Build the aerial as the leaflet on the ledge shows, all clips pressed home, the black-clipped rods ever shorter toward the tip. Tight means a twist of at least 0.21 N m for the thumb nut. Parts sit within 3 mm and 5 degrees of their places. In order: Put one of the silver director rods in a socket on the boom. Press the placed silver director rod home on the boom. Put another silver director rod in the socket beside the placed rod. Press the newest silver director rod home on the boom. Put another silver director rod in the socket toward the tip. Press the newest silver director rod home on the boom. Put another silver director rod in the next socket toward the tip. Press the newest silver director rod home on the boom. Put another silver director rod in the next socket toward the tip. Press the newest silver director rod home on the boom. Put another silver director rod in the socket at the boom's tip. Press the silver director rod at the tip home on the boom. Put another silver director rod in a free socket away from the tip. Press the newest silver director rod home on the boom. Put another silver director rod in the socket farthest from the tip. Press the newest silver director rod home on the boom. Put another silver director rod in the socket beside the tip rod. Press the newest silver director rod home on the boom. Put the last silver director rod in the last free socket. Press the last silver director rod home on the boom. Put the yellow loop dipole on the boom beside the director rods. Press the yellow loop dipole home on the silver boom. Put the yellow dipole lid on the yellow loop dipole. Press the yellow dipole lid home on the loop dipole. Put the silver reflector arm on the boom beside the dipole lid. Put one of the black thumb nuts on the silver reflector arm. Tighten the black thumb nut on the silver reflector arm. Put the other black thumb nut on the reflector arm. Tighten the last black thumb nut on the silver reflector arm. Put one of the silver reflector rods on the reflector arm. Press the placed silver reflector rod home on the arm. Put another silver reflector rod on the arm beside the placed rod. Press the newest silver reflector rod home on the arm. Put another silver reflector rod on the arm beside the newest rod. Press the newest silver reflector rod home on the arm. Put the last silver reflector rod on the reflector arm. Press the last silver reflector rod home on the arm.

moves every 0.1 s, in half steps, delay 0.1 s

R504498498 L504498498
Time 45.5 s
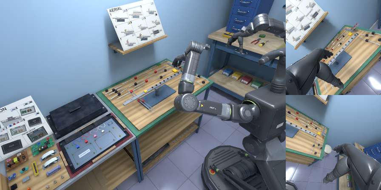C541 R647633515500600500461500592096t515488623i521606624m504606625r487607622l472604602e730613501 L555649484500600500539500408096t515512623i521394624m504394625r487393622l472396602e544647402

R502498498
R500500496498500504500
R496502494494502508500 L502496500
R494504490490502512500e506502502
R487506486487504517500e510502500
R483506483483506523500e512504502
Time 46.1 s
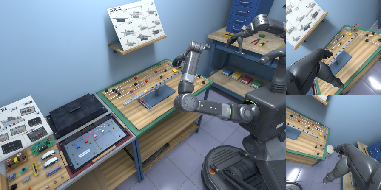C541 R644634513492599493462503593096t515488623i521606624m504606625r487607622l472604602e732614502 L555649484501600500539500408096t515512623i521394624m504394625r487393622l472396602e544647402

R481506477477506527500e516506505
R479504473471508531500e518508507
R475504467465512535500e520510507
R473500463459514538500e522512507
R472494459451516540500e524512505
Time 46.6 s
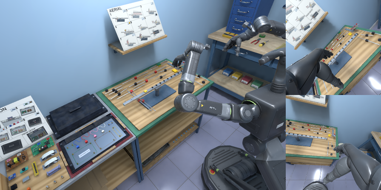C541 R637636506466590472467517593096t515488623i521606624m504606625r487607622l472604602e736615503 L555649484500600500539500408096t515512623i521394624m504394625r487393622l472396602e544647402

R474488459443520540500e528514507
R476480457436522542500e530516507
R480470457430526543500e534518507
R485464463421528541500e534520507
R489456470411530539500e536522507
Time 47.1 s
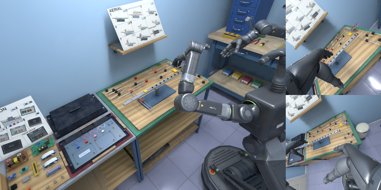C541 R629629494431545443472556578096t515488623i521606624m504606625r487607622l472604602e743619504 L555649484501600500539500408096t515512623i521394624m504394625r487393622l472396602e544647402

R495448480403530540500e538524507
R504442492395532538500e540526504
R510440508387532534500e540528504
R519444523379530533500e538528503
R525450539377528531500
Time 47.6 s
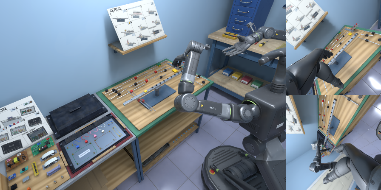C541 R627612493413467463461591512096t515488623i521606624m504606625r487607622l472604602e753625506 L555649484501600500539500408096t515512623i521394624m504394625r487393622l472396602e544647402

R534458557371528531500
R543470570367526531500
R551488582365524533500
R557506588365522537500
R564524594363524539500e540536494
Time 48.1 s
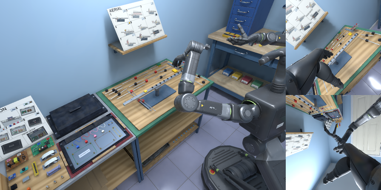C541 R638604514427447544433539437096t515488623i521606624m504606625r487607622l472604602e764633505 L555649484501600500539500408096t515512623i521394624m504394625r487393622l472396602e544647402

R572540595364524543500e540532488
R580552591370528547500e540532486
R585564585378532551500e538532487
R595570580386538550500e537532485
R603568570398542550500e535528481
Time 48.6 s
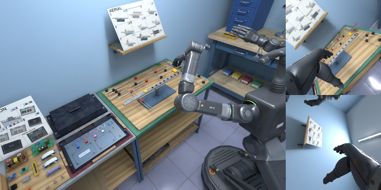C541 R658621540456511589426440471096t515488623i521606624m504606625r487607622l472604602e774642503 L555649484501600500539500408096t515512623i521394624m504394625r487393622l472396602e544647402

R608566558410548543500e533526481
R614560546419552535500
R615552530429550527500
R611544512439546518500
R602536496446538510500
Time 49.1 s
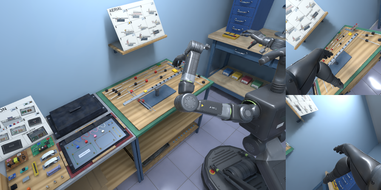C541 R688640553479565573456427553096t515488623i521606624m504606625r487607622l472604602e783650498 L555649484500600500539500408096t515512623i521394624m504394625r487393622l472396602e544647402

R591528485452530504500
R581522473456524500500
R571518465458518498500
R563514460462510495500
R556514456466506495500
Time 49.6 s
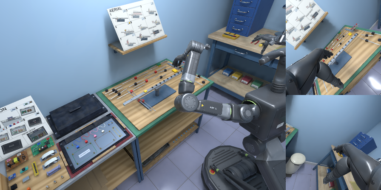C541 R711649546492590543474457586096t515488623i521606624m504606625r487607622l472604602e789654492 L556649484500600500539500408096t515512623i521394624m504394625r487393622l472396602e544647402

R548510454470502495500
R540508456472500495500
R534506459476498495500
R527504463480496497500
R523502469484496497500
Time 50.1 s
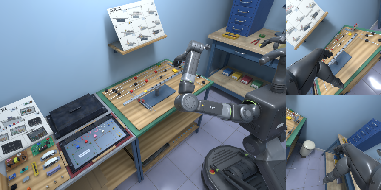C541 R722652533496598519473481594096t515488623i521606624m504606625r487607622l472604602e792657489 L556649484500600500539500408096t515512623i521394624m504394625r487393622l472396602e544647402

R517500475486496497500
R511500482490498498500
R508500490
hold
R500498498500498500500
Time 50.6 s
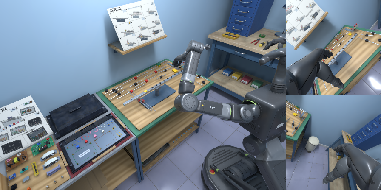C541 R726653528497599510471490595096t515488623i521606624m504606625r487607622l472604602e793658488 L556649484500600500539500408096t515512623i521394624m504394625r487393622l472396602e544647402

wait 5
R502498498
hold
hold
hold
B502502499
B507508497
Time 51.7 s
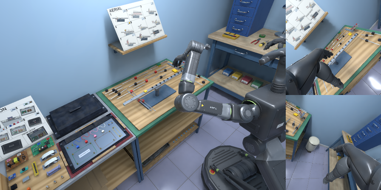C541 R726653528497599510470490595096t515488623i521606624m504606625r487607622l472604602e793658488 L556649484500600500539500408096t515512623i521394624m504394625r487393622l472396602e544647402

B514518494
B522527491
B530536488
B537543485
B541548483
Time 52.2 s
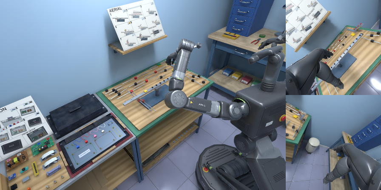C541 R714653531497599510473489596096t515488623i521606624m504606625r487607622l472604602e782658489 L542649492500600500536500407096t515512623i521394624m504394625r487393622l472396602e530647409

B542550482
B541549482
B541547483
B538544485
B532538487
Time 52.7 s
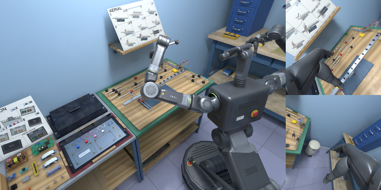C541 R689652540498599510479490597096t515488623i521606624m504606625r487607622l472604602e755658493 L515649512501600500530500405096t515512623i521394624m504394625r487393622l472396602e499647429

B526532488
B519523492
B510513496
hold
hold
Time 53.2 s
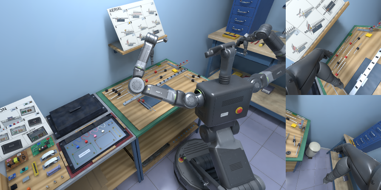C541 R676653545499599510482490598096t515488623i521606624m504606625r487607622l472604602e739658496 L502650522501600500527499404096t515512623i521394624m504394625r487393622l472396602e481647441

hold
hold
hold
hold
hold
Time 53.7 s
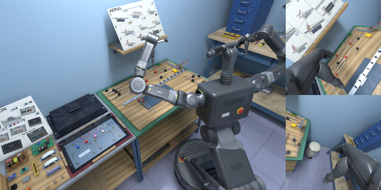C541 R677653544498599510482490598096t515488623i521606624m504606625r487607622l472604602e739658496 L503649521500600500527500404096t515512623i521394624m504394625r487393622l472396602e481647441

hold
hold
Li499500500m500505500r500501500
Li497500500m500529496r500518501l500505503
Li496500500m501553477r500547490l503533506
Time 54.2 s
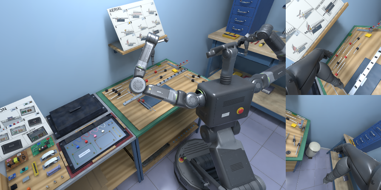C541 R677653544498599510482490598096t515488623i521606624m504606625r487607622l472604602e739658496 L503649521500600500527500404096t515512623i520394624m504398625r487395622l472396602e481647441

Li496500500m502551460r502562461l507560489
Li497500500m502529457r503542450l507556459
Lm501509473r501516459l502527455
Lm500501490r501502482l500503473
Lm500501497l501499493
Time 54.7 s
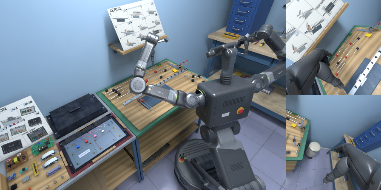C541 R677653544498599510482490598096t515488623i521606624m504606625r487607622l472604602e739658496 L503649521500600500527500404071t515512623i515396624m506456576r490460568l478461564e481647441

Lt500498501i500502501r500500498l501500496
L510496504500504500500t500493501i500507501
L524494509500508500500t500488501i500512501
L541506516500514500500t500487501i500513500
L555526520500518500500i500511500
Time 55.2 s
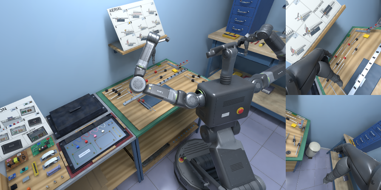C541 R677653544498599510482490598096t515488623i521606624m504606625r487607622l472604602e739658496 L508649523500600500522500402053t515501626i515409626m506457575r490460566l479461560e481646443

L569544525500522500500i500512500
L581552531500524500500t500496498i500512500
L589554533500526500500t500491499i500511500e507498534
L593554532500528500500t500489500i500512500e512494540
L593550532502526498500t500488500i500505500e514496546
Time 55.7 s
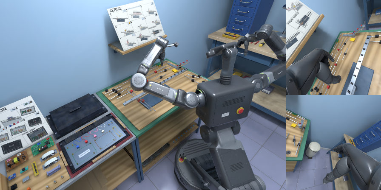C541 R677653544498599510482490598096t515488623i521606624m504606625r487607622l472604602e739658496 L529663532499600499500499400032t515489624i515427626m506457575r490460566l479461560e483646452

L593546534502526498500t500489500i500506500e516498551
L595544534500526500500t500490500e524494561
L597544534500526500500t500501500e528494565
L595542534500526498500t500496499i500508498m500500498r500499499l500500499
L595544536502528498500t500497500i500501500m500499500r500499500l501500500
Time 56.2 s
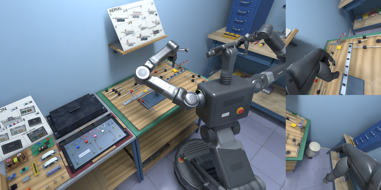C541 R677653544498599510482490598096t515488623i521606624m504606625r487607622l472604602e739658496 L552674541500600499478499402019t515479624i516433626m506457574r490460566l479461560e488645465

L591548537502528500500t500496500
L592550539502528500500t500499500m500500501
L590550539502526498500t500495499i500505499m500500499r500500499l500500499e549512568
L590552539500526498500t499498500i499500500m500501500r500501500l499500500
L586552539502526500500m500500501
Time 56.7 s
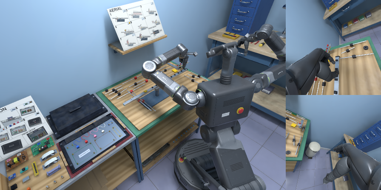C541 R677653544498599510482490598096t515488623i521606624m504606625r487607622l472604602e739658496 L577687551500600500455500411012t515473624i516436625m506456574r490460566l479461559e499648484

L586554541502528500500m500500501
L586554541502526498500l501500500
L586554541502526498500e568534557
L582552539502524500500r500499500e570534551
L577550537502524500500e574534547
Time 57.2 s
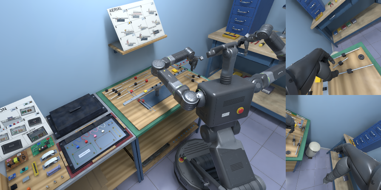C541 R677653544498599510482490598096t515488623i521606624m504606625r487607622l472604602e739658496 L600702563500600500434500425013t515473624i515434626m506457575r490460566l479461560e515656501

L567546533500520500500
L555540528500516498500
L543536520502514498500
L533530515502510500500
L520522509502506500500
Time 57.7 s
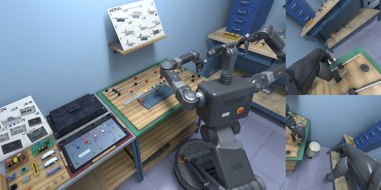C541 R678653544498599510482490598096t515488623i521606624m504606625r487607622l472604602e739658496 L615714571500600500423500436013t515473624i515434626m506457575r490460566l479461560e531665511

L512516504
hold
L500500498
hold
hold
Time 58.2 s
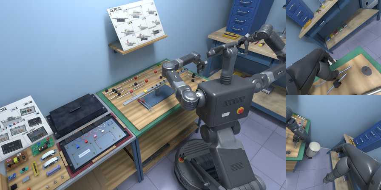C541 R677653544498599510482490598096t515488623i521606624m504606625r487607622l472604602e739658496 L618717572500600500422500438013t515473624i515434626m506457575r490460566l479461560e535668512

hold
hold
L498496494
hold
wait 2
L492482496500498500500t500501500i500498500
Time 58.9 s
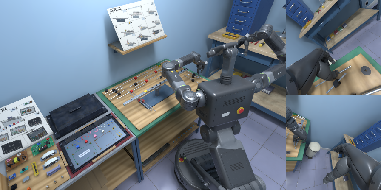C541 R677653544498599510482490598096t515488623i521606624m504606625r487607622l472604602e739658496 L618717572500600500422500438013t515473624i515434626m506457575r490460566l479461560e535668512

L484466495500494500500
L468452493500486500500e478464489
L452446492500478500500e467456483
L436440492500472500500e455456476
L426440495500466500500e451456470
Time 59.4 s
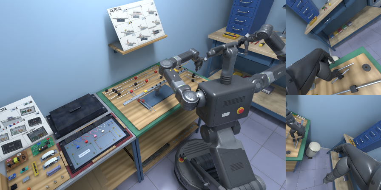C541 R678653544498599510482490598096t515488623i521606624m504606625r487607622l472604602e739658496 L610707571500600500430500429015t514474624i515432626m506457575r490460566l479461560e529662509

L422442501500462500500e457458470
L420448509500462500500e463464471
L423458521500462500500e473472477
L423470531498462500500e483476483
L424482543500460500500
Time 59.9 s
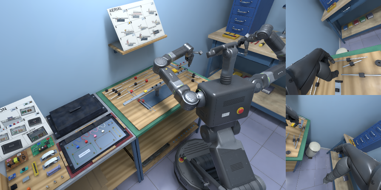C541 R677653544498599510482490598096t515488623i521606624m504606625r487607622l472604602e739658496 L590694574500600500458500409015t514474624i515432626m506457575r490460566l479461560e518652502

L424498551500460500500
L424518549500462500500
L422534543500462500500
L419546537500462500500
L419550535500462502500
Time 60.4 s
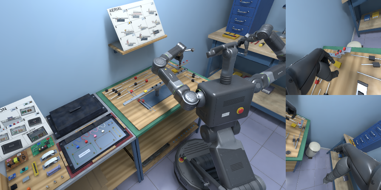C541 R677653544498599510482490598096t515488623i521606624m504606625r487607622l472604602e739658496 L569698586501600500492500400015t514474624i515432626m506457575r490460566l479461560e516652501

L423548535502462502500e502514506
L429540535502462500500
L437532536500462500500
L443528536500464500500
L451522536502470502500
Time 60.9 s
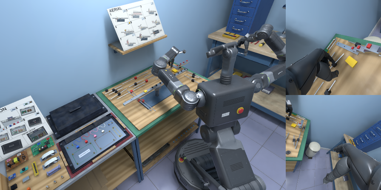C541 R677653544498599510482490598096t515488623i521606624m504606625r487607622l472604602e739658496 L551710596501600499527499404015t514474624i515432626m506457575r490460566l479461560e517657502

L459520530502474502500
L467518525500478500500
L475518519500482500500
L482516513500488500500
L490514504
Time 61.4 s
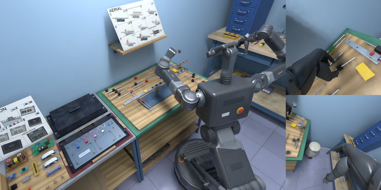C541 R678653544498599510482490598096t515488623i521606624m504606625r487607622l472604602e739658496 L542716604501600500547499411015t514474624i515432626m506457575r490460566l479461560e523662507

hold
L498500498
hold
hold
L500508498502498500500
L500520496
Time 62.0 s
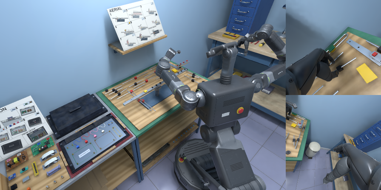C541 R677653544498599510482490598096t515488623i521606624m504606625r487607622l472604602e739658496 L541717604500600500547499412015t514474624i515432626m506457575r490460566l479461560e524663508

L498526496500498502500
L498526496
L500522498
L500518498t501497500i500504500
L500512498t500495500i500506500
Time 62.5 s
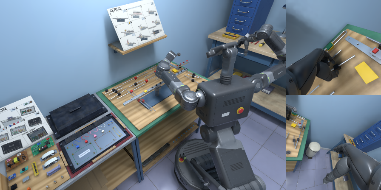C541 R677653544498599510482490598096t515488623i521606624m504606625r487607622l472604602e739658496 L541724604499600500549500413015t514474624i515432626m506457575r490460566l479461560e524667508

L500510496t500495500i500506500e504500502
Lt500496500i500506500
L500500498t500496500i501506500
Lt500499500i500503499
Lt501494498i501507497m500500498r500500499l500500499
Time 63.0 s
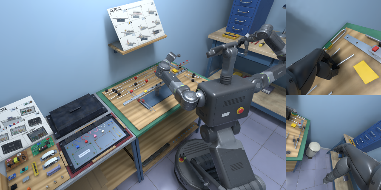C541 R678653544498599510482490598096t515488623i521606624m504606625r487607622l472604602e739658495 L541726604499600500549500413007t515469625i515439626m506457575r490460566l479461560e525667508

Lt502489497i502511496m500500497r500500497l501500497
Lt502487496i502512496m500500497
Lt501487496i502512496m500500497r500500497l501500497
L498494498m500500497r500500497l501500497
L498488496m500500497r500500497
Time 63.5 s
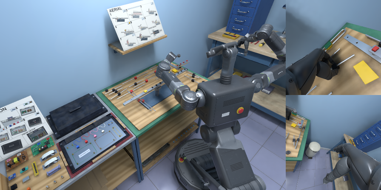C541 R677653544498599510482490598096t515488623i521606624m504606625r487607622l472604602e739658496 L541727604500600500549500413005t515468624i516440625m506456571r490460563l479461557e525667508

L498478494m500500497r500500497l500500498
L498470492502504500500
L495464484502510500500m500500497r500499497l500499498
L495462476500516500500
L495468470500520498500m500500497
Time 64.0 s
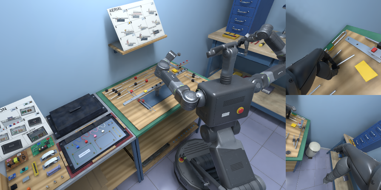C541 R678653544498599510482490598096t515488623i521606624m504606625r487607622l472604602e739658495 L541721603499600501546501411005t515468624i516440625m507456567r490460559l479461553e522664506

L495472466500524498500m500500497r500499498l500499499
L494476458500528500500
L494476452500532500500e449484462
L492476448500534500500t502487496m500499499r499498499l500499499e446486456
L490474442500536500500e446490454
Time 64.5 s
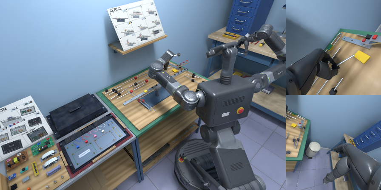C541 R677653544498599510482490598096t515488623i521606624m504606625r487607622l472604602e739658495 L540714593500600501524501403005t515468624i516440625m507456563r490458556l479459551e509660498

L490466436500538500500e446492450
L489456430498538498500e446492442
L489448422498538498500e448492438
L489440416500538498500e449488432
L493440412500538500500
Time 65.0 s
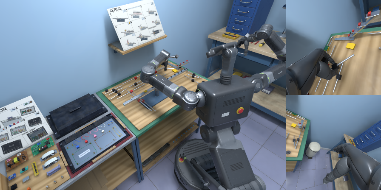C541 R677653544498599510482490598096t515488623i521606624m504606625r487607622l472604602e739658496 L538705576500600501490501400006t515468624i516440625m507455563r490457556l478458551e495657483

L497444412498538500500
L501456412498538498500
L503466412498538498500
L503474416498538500500e474506447
L503476420498538500500e478506451
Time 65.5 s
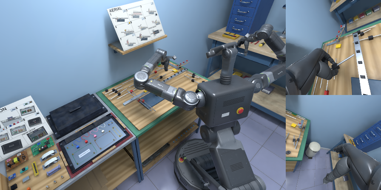C541 R677653544498599510482490598096t515488623i521606624m504606625r487607622l472604602e739658496 L537692551500600501454501411005t515468624i516440625m507455563r490457556l478458551e483657464

L501482426498536498500e482510459
L499488432498534498500e485512463
L498492442498530500500
L498496450498526500500
L498504460498520500500
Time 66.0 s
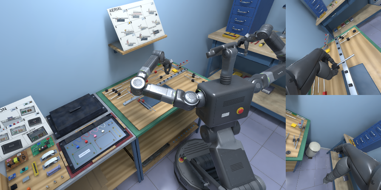C541 R677653544498599510482490598096t515488623i521606624m504606625r487607622l472604602e739658496 L538688535501600501431501428005t515468624i516440625m507455563r490457556l478458551e480659455

L499510470500516500500
L499512480500510500500
L500512490
L500508496498502498500
hold
